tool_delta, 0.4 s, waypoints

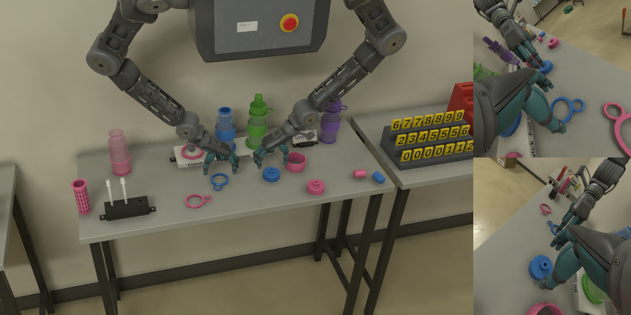R 143 1146 1429, -1 100 1, -99 -1 -15, 80, tips 14 -1 124, 24 94 126, 6 94 125, -10 40 66. L -41 1166 1406, 0 100 0, -99 0 -15, 86, tips 15 4 124, 24 -97 126, 6 -97 125, -10 -40 66. Base. Camera 1213, 1 62 79, 100 -1 0

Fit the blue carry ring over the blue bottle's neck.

R500500500500500500501t500500500i500500500m500501500r500500499 L500501507500500501496t500496500i500501500m500503500r500500500 B500500500
